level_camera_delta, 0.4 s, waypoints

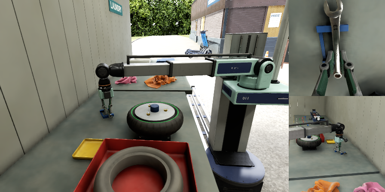R -217 402 832, 0 100 0, 91 0 43, 12. Base. Camera 429, -1 36 93, 100 3 0

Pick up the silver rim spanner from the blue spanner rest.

R522455498499439500488 B500500500
